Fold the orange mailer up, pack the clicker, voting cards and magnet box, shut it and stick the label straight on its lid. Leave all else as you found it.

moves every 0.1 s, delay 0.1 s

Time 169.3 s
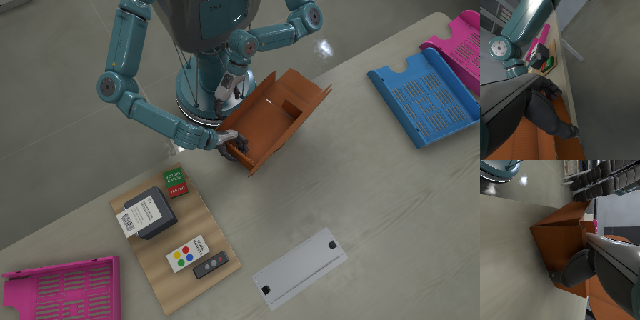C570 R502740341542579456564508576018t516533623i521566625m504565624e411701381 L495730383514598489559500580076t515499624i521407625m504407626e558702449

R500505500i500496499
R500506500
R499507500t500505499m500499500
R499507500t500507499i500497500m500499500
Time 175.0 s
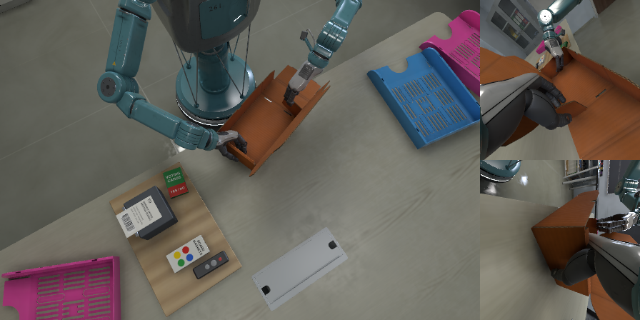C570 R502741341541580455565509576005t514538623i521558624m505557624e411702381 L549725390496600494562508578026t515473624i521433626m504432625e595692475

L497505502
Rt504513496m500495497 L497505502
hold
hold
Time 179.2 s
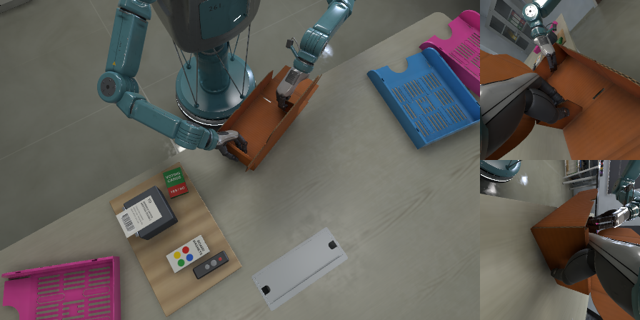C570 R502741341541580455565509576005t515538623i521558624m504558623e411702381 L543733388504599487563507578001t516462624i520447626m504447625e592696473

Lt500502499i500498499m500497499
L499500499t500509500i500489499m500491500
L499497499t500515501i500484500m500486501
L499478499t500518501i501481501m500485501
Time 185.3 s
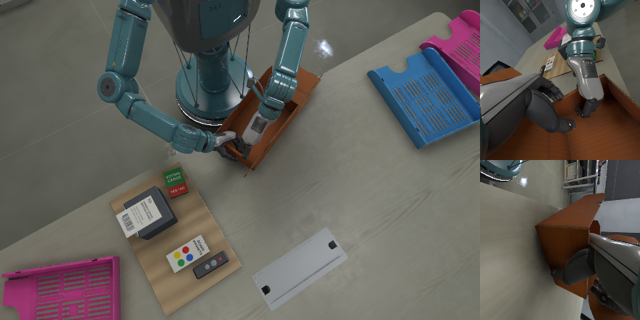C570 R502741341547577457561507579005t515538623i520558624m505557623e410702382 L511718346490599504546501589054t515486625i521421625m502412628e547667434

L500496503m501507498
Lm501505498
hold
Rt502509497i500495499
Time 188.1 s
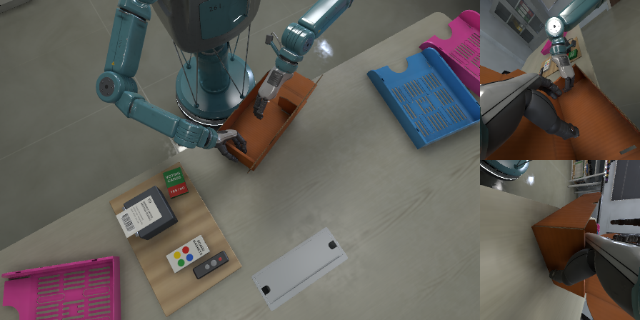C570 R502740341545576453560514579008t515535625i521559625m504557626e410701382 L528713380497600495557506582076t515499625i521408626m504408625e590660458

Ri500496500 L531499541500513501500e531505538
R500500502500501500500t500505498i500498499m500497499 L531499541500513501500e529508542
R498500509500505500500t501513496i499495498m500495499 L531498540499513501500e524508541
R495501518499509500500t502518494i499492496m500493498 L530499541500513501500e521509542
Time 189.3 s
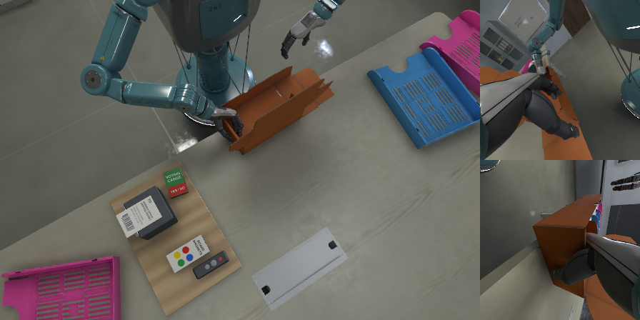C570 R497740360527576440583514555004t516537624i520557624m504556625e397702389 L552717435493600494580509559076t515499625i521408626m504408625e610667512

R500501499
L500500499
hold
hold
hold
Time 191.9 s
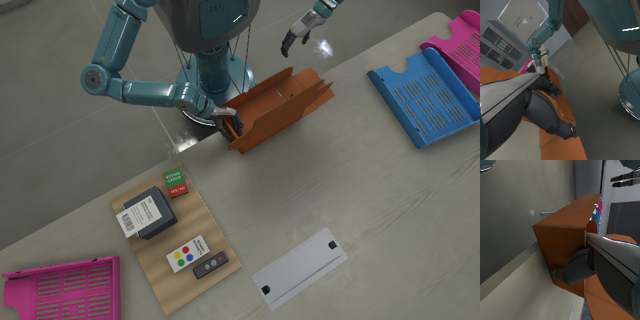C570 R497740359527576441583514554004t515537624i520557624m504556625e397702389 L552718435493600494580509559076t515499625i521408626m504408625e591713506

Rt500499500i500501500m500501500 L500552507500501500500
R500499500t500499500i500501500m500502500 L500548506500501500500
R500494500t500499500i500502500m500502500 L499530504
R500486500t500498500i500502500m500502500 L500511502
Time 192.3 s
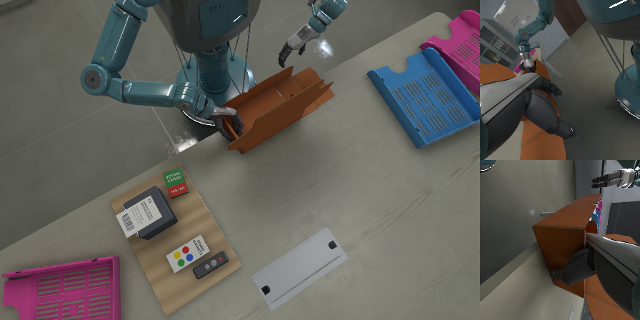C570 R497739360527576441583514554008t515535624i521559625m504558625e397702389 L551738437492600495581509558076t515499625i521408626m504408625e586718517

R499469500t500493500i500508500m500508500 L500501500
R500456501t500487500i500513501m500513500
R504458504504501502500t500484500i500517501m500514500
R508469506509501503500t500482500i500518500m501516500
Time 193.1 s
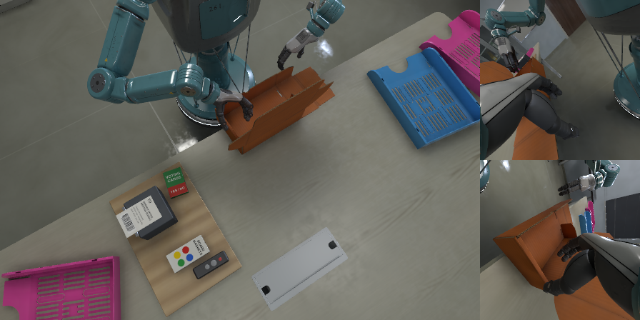C570 R503718364518588457584509554074t515503625i521594626m504590626e412697378 L551739437493600495581509558076t515499625i521408626m504408625e586718517

R518494509518503506500t500488498m500513499
R518495509518503506500
R518495509517504506500
R517497508516503506500m500501500
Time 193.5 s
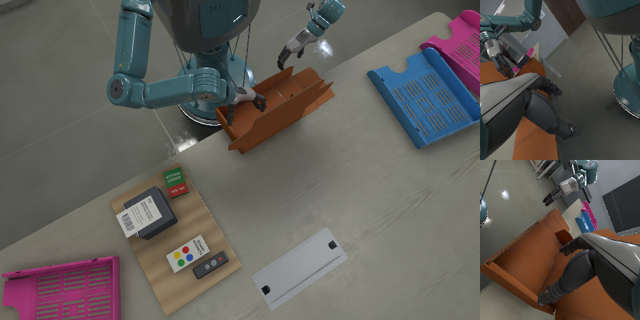C570 R510716369507598482586503551096t515489623i521602625m504606625e426696375 L551739437493600495581509558076t515499625i521408626m504408625e586718517

R514508506513502507500
R511522504508500507500
R507537502502498507500
R503546500498497507500
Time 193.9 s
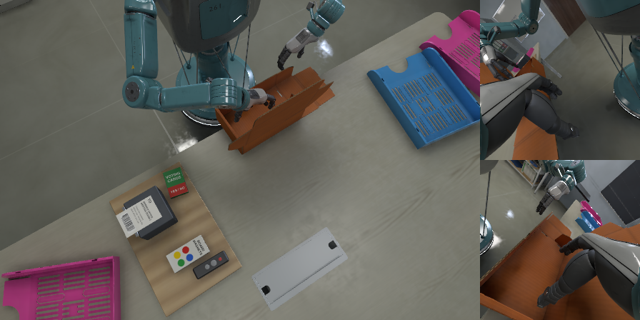C570 R515722372497600498587504550096t515488623i521602625m504607625e434698375 L551739437493600495581509558076t515499625i521408626m504408625e586718517

R500532499497498505500
R500511500
hold
hold
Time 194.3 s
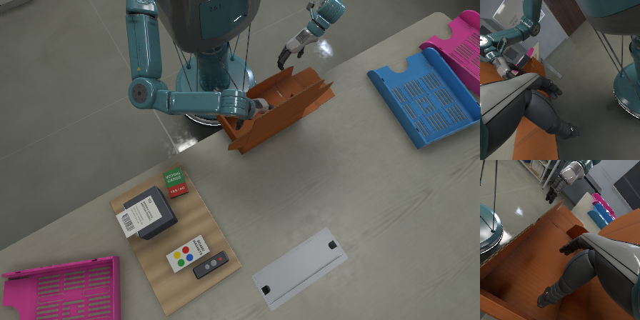C570 R515732372491599495585511552096t515488623i521602625m504607625e435701377 L551739437493600495581509558076t515499625i521408626m504408625e586718517

hold
hold
L500499500e497503499
R500499500
hold
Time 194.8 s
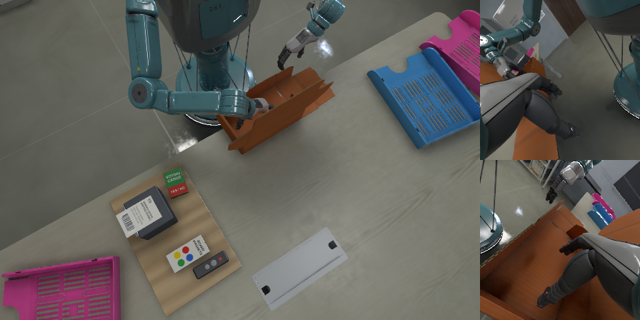C570 R515732372491599495585511552096t515488623i521602625m504607625e435700377 L551739437493600495581509558076t515499625i521408626m504408625e586719516

hold
hold
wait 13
R499508498
R498515496500499500500
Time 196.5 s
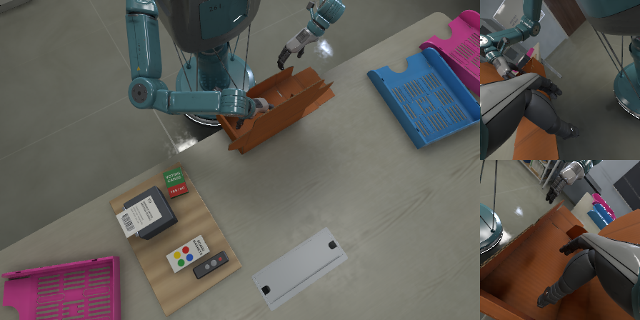C570 R515733371491599495585511552096t515488623i521603625m504607625e435701377 L551739437493600495581509558076t515499625i521408626m504408625e586719517

R497516495
R496513495 L501500498
R495512496 L511500484
R495511497 L520500469
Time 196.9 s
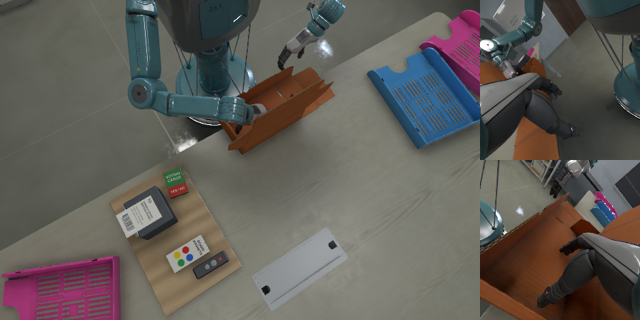C570 R514739370491599495585511552096t515488623i521603625m504607625e433703378 L553739435493600495581509558076t515499625i521408626m504408625e586719514

R496510497 L520500460
R497511498 L514499457
Rm500499501 L501499456
L488500458m499500500
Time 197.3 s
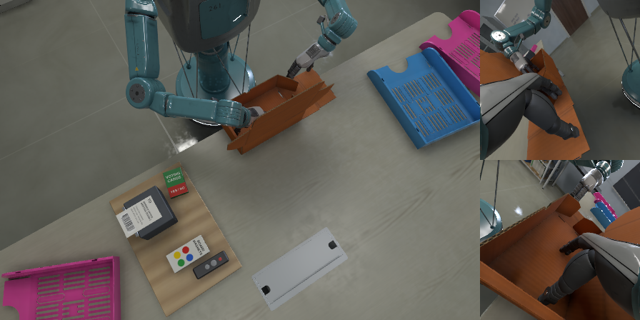C570 R513741369494600495585508552096t515488623i521603625m504608624e432704379 L559739417492600495581509557076t515499625i521408626m505408625e586718497

R498509500m500498502 L475500465
L466500474
Rm500498503 L459500487
L458500498
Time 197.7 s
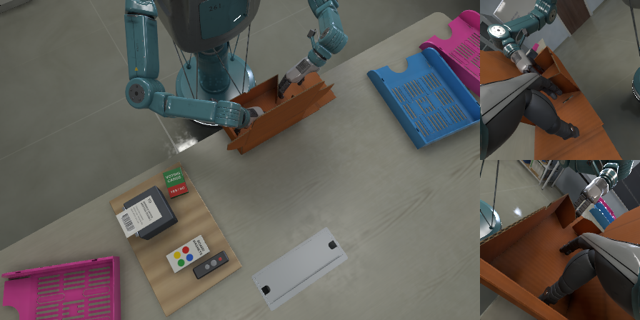C570 R513741369495600495585507552096t515488623i521603625m504607624e432704379 L545739406493600495581509558076t515499625i521409626m504408625e580719484

Rm500498503 L473500502
hold
Rm500497502
Li500499500
hold
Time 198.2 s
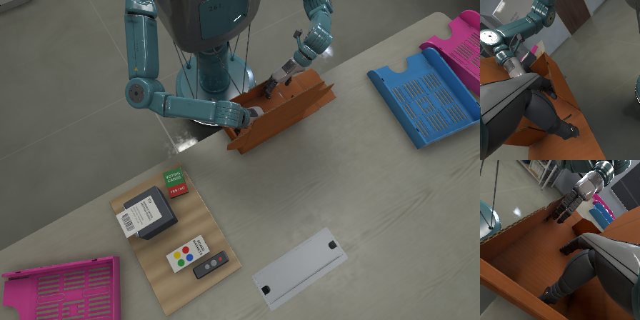C570 R513741369495600495585507552096t515488623i521603625m504607626e432704379 L538739406493600495581509558076t515499625i521407626m504408625e577720484

hold
L500500499i500499499
L501499497
L508490484500499500500
L515478473499498501500
Rm500497501 L515465480497497504500i500501500
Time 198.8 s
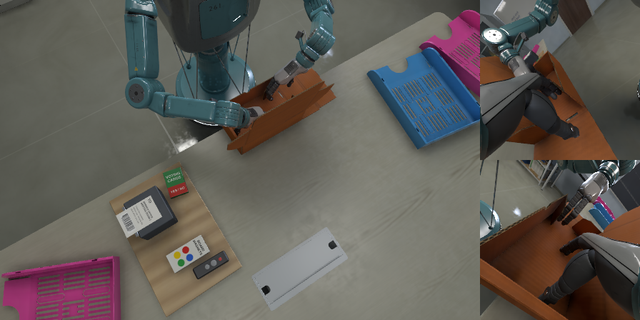C570 R513741369495600495585507552096t515488623i521603625m504607626e431704379 L541734400492600494580510559077t515499625i521407625m504408625e578717478

L512457495495497506500i500501501
Rm499497501 L514459508494497508500
L519469516493495509500e509504520
L526485526491493510500
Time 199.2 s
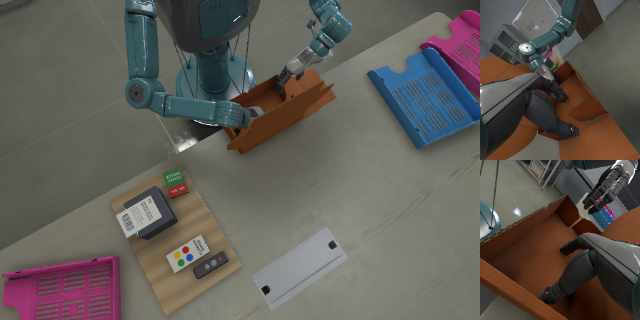C570 R513741369495600495585507552096t515488623i521604625m504607625e432704379 L547717402482597484575524562076t515499625i521408626m504408625e582715481

L533499534490492511500
L536506539489492511500
L536507540489492511500
Rm500497502 L535509539490491511500e486513559
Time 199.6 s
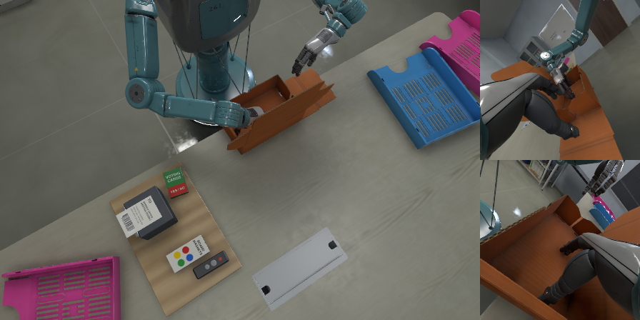C570 R513741369495600496585507553096t515488623i521604625m504607625e432704379 L561717418470589466561546564076t515499625i521408626m504408625e583722507

L534513537490491511500e478513551
L529523533491493509500
L525534529492495507500
L522541526492496506500
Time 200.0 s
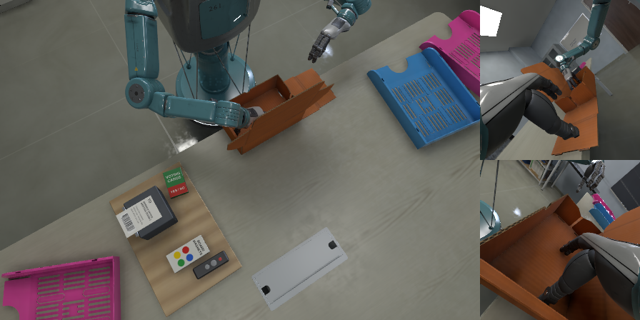C570 R513741369495600495585507552096t515488623i521604625m504607625e432704379 L574726432463578450547562562076t515499625i521408626m504408625e572727526

L520544525492496506500
Rm500496502 L519545525492495506500
L517542523493495506500
L510526514
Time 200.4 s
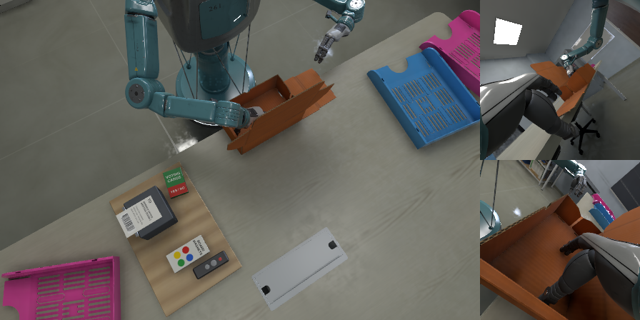C570 R513741369495600495585507552096t515488623i521604625m504607625e432704379 L582743443460567438536574557076t515499625i521408626m504408625e561731532

L504510504
hold
L500500499500500500500
hold
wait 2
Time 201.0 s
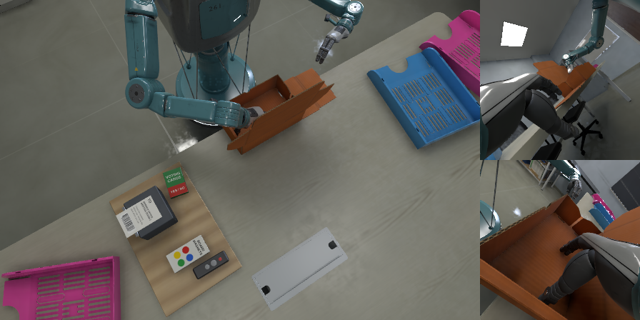C570 R513741369495600495585507552096t515488623i521604625m504606625e432704379 L583746444460566437536575556076t515499625i521408626m504408625e561731532

hold
hold
hold
hold
hold
hold
hold
hold
hold
hold
Rm500496502
hold
hold
hold
hold
hold
hold
hold
hold
hold
Rm500495502
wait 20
L501504499t500501500i500499500m500499500
L502518494499502501500
L503531490498504501500
L498531487498504501500
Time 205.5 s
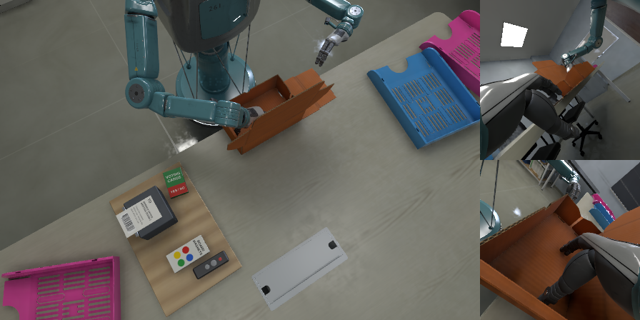C570 R513741369495600495585507552096t515488623i521604625m504606625e432704379 L583753442457565437536576554078t515500625i521407626m504407625e562732527

L491523486499503501500
L483512484
Rm500496502 L479502484
L485485490501502500500
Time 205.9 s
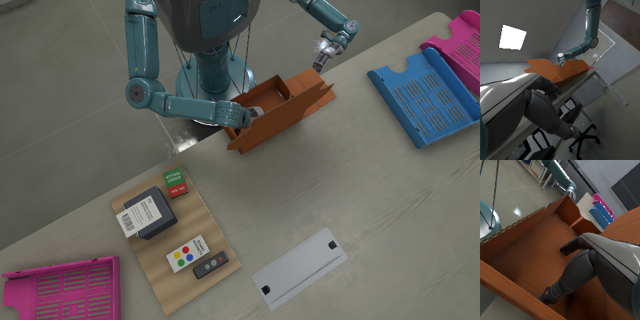C570 R513741369495600495585507552096t515488623i521604625m504606625e432704379 L577758436455564437537577552078t515500625i521407626m504407625e559734522

L493470495500503500500
L497464496m500499500
L496464494499501501500
L493465491498501502500
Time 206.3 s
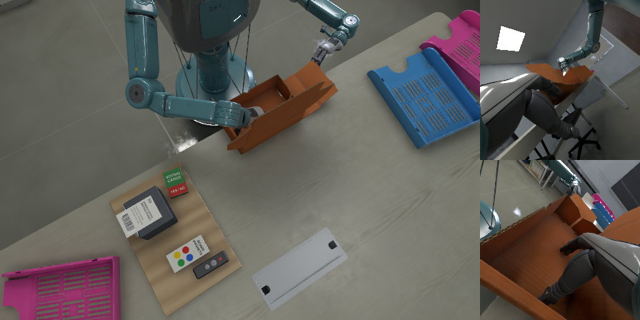C570 R513741369495600495585507552096t515488623i521604625m504606625e432704379 L574744434453564439538577551078t515500625i521407626m504407625e560733524

L489466488497501502500
L485470486496501503500
L484474485495500505500
L485480487497497508500m501498500
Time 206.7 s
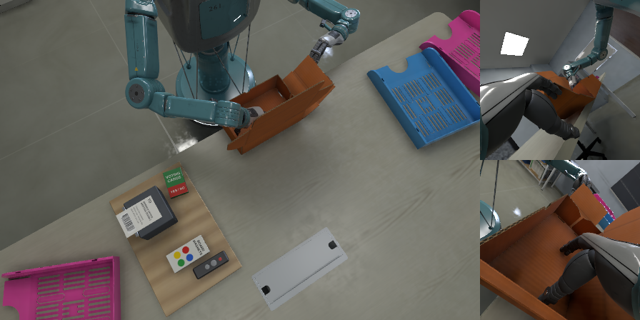C570 R513741369495600495585507552096t515488623i521604625m504606625e432704379 L568731428450558436535582546078t515500625i521407626m504407625e559734521

L486486490501494511500
L486492493504491514500
L487495495505490515500m500501500
L488496496505490515500i500498499m499501500
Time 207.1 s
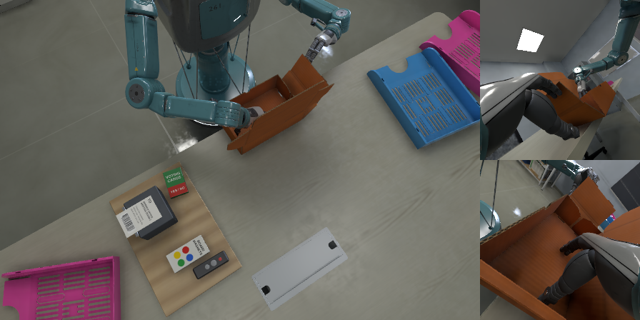C570 R513741369495600495585507552096t515488623i521604625m504606625e432704379 L562726425447551432514584552078t515500625i521408626m505406625e551736523

L489496496505490515500
L489496495505490515500i501497499e480500512
L488496495505491515500e487497517
L488496496505491515500e487497517
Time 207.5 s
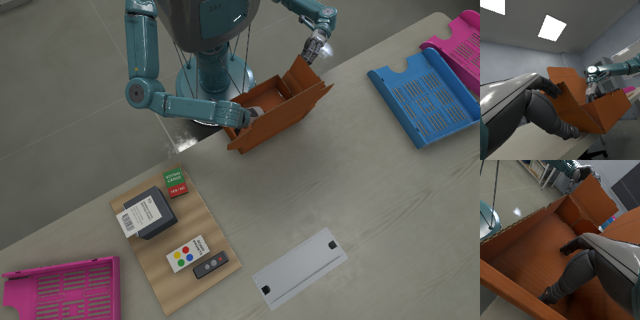C570 R513741369495600495585507552096t515488623i521604625m504606625e432704379 L557723423447544428487580558078t515500625i521407625m504406625e543736528

L486496496504491514500i500498500e489497517
L480495497500497510500e493498512
L474495497495504504500e493500503
L471495495492506502500e494501498
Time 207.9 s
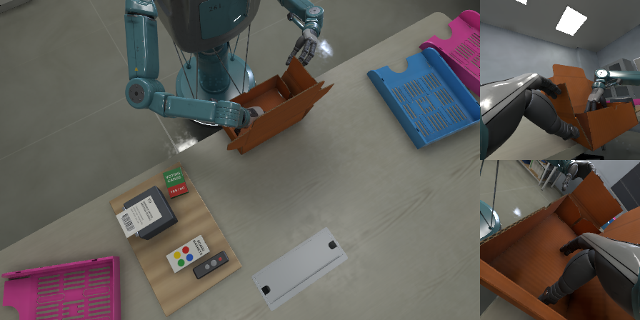C570 R513741369495600495585507552096t515488623i521604625m504606625e432704379 L549721422444536425473577558079t515500625i521405625m504406625e539736533

L469497493492505502500i501500501e497500498
L470499488493502501500i501501501e498501498
L473502483496499501500e500501495
L481504479502499498500i500502500e513502492
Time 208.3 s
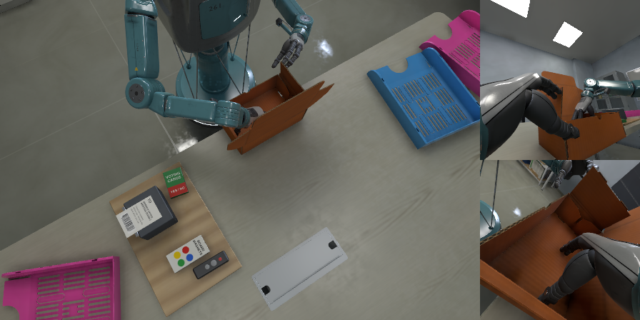C570 R513741369495600495585507552096t515488623i521604625m504606625e432704379 L536720417441527424472582550079t515500625i522405626m504406625e538736531

L489505476508500495500i500502500
L496505476513502493500
L500504479515503491500e552493481
L501504485516504491500e530496479
